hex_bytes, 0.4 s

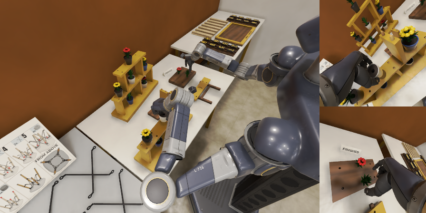R 204 731 1052, 0 100 0, -21 0 98, 44, tips 14 6 124, 15 87 126, 6 43 74, -10 40 66, -21 39 59. L 5 613 493, 0 100 0, 67 0 -74, 25, tips 15 -18 124, 15 -72 125, 6 -45 63, -10 -43 56, -22 -42 51. Base. Camera 846, -2 74 67, 100 2 0

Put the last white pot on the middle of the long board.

8008008008008008008A08008008008008008008008008008008008008008008007F48039457E180C800E6C800800800800800800800800800800800800800800800800800800
